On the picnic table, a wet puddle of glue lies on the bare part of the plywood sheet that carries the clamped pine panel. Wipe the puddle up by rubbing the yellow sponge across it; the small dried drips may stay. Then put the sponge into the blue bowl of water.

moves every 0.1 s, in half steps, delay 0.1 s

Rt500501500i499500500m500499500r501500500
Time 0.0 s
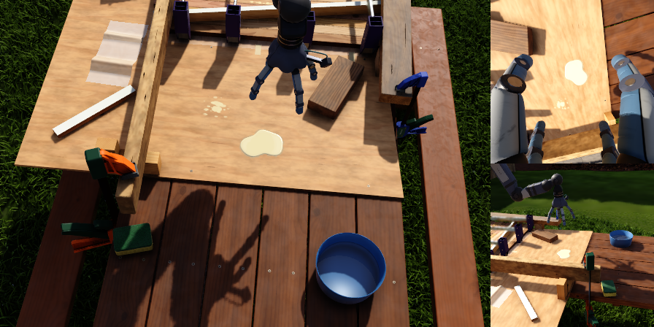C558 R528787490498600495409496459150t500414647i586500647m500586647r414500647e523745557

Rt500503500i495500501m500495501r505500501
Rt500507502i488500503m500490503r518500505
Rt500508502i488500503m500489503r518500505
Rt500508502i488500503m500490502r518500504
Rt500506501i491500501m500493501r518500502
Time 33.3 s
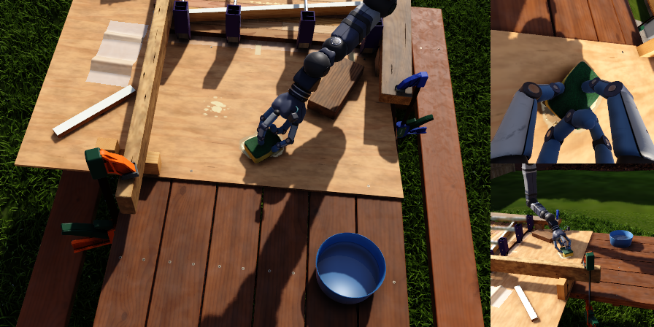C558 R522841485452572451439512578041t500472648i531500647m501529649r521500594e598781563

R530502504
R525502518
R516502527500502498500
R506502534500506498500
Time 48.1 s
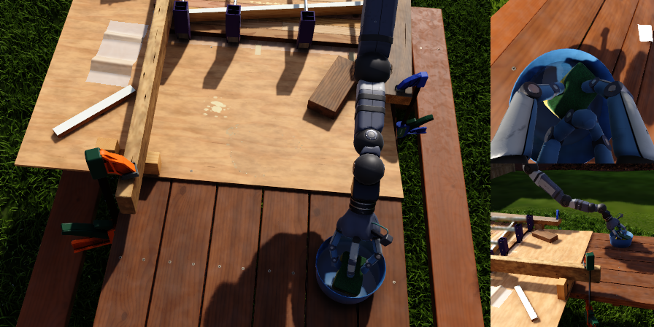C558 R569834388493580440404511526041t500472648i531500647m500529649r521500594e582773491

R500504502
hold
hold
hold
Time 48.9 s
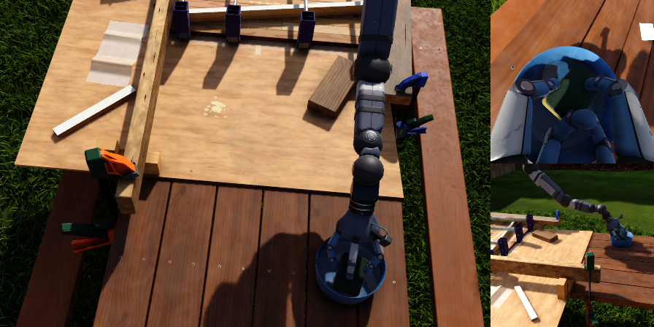C558 R569835389493580440404511526060t500459648i539500647m500535649r521500594e582773491

Rm500510499
Rt500493499m500510499
Rm500511499
Rm500511499
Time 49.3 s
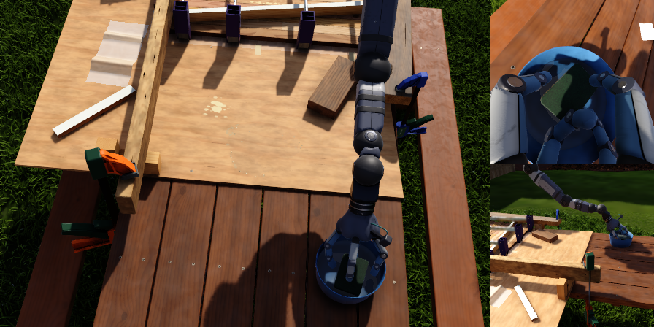C558 R569835389493580440404511526083t500446647i547500647m500545647r521500594e582773491

hold
hold
hold
hold
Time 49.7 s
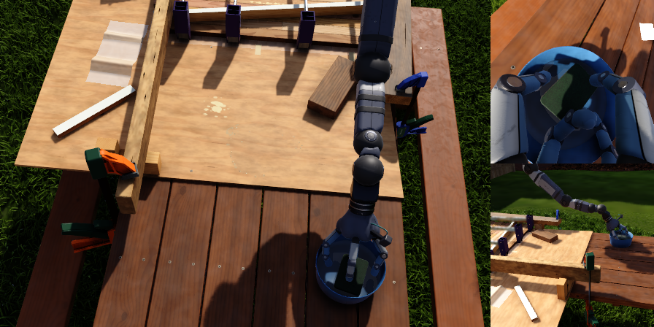C558 R569835389493580440404511526093t500446647i547500647m500554647r521500594e582773491

hold
hold
hold
R500484500
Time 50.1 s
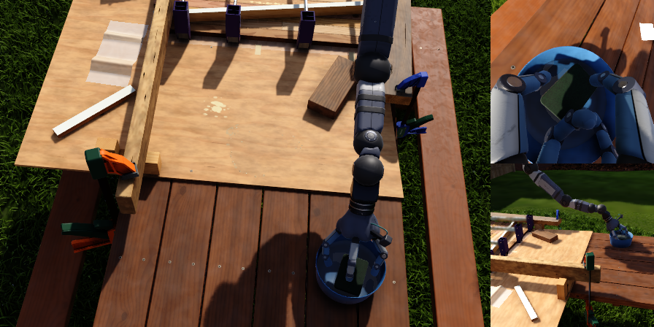C558 R569835389493580440404511526093t500446647i547500647m500555647r521500594e582773491

R500468500
R500456500
R500450500498500500500
R502438508492500502500
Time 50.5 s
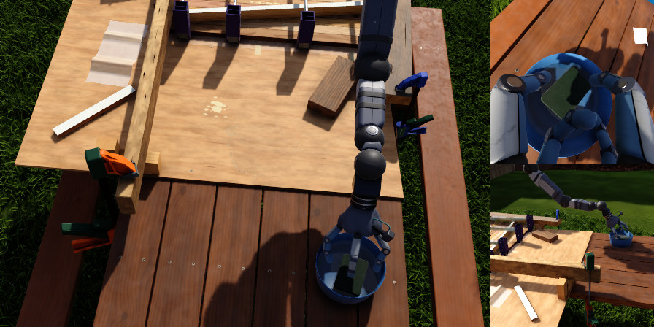C558 R569827389493580440404511526093t500446647i547500647m500555647r521500594e582774492

R503430520486500503500
R506434540486500501500
R505442550490500501500
R503456548
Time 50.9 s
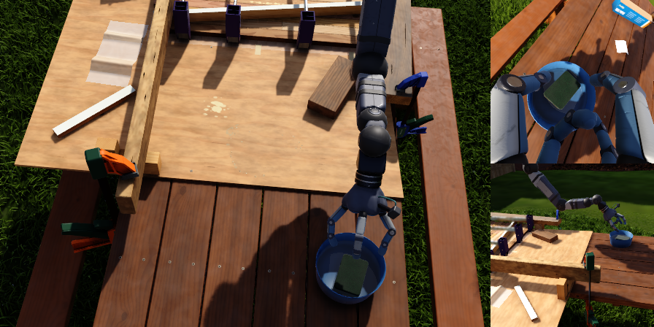C558 R570813395492574433404512525093t500446647i547500647m500555647r521500594e583781500

R506470534
R503486518
hold
R500500500
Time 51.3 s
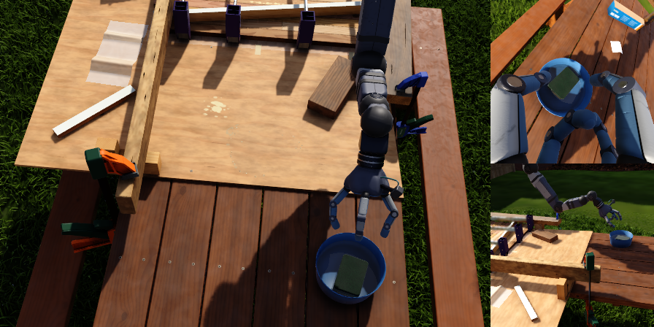C558 R571808401492573432404512525093t500446647i547500647m500555647r521500594e584785506

hold
hold
hold
hold
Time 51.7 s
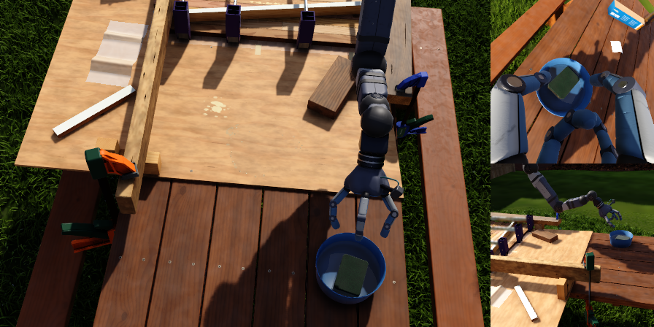C558 R571807401492573432404512525093t500446647i547500647m500555647r521500594e584785505

hold
hold
hold
hold
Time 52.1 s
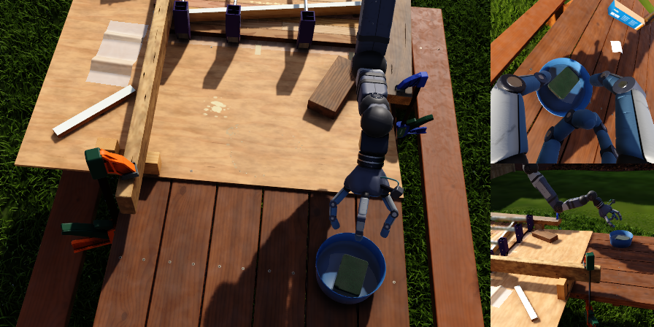C558 R571807401492573432404512525093t500446647i547500647m500555647r521500594e584785505

hold
hold
hold
hold
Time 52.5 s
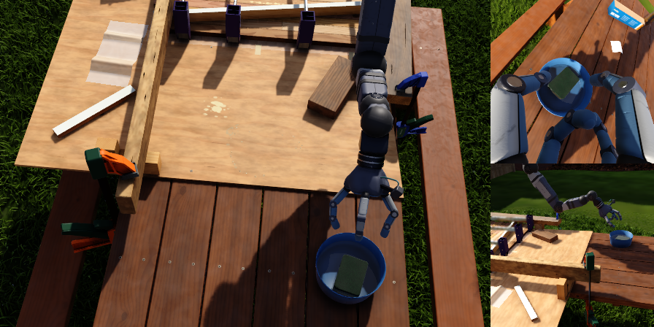C558 R571807401492573432404512525093t500446647i547500647m500555647r521500594e584785505

hold
hold
hold
hold
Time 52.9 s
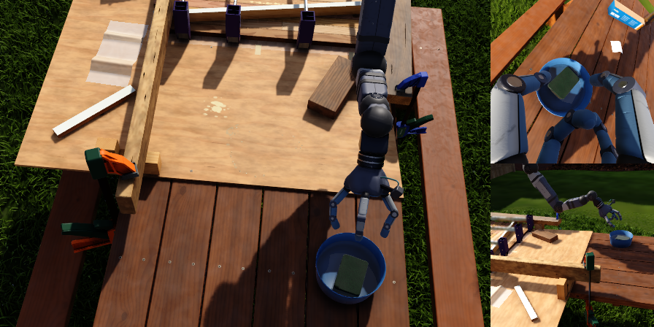C558 R571807401492573432404512525093t500446647i547500647m500555647r521500594e584785505

hold
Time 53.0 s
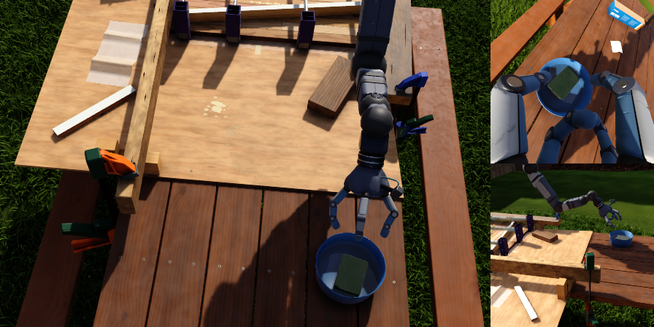C558 R571807401492573432404512525093t500446647i547500647m500555647r521500594e584785505

hold
hold
hold
hold
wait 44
done
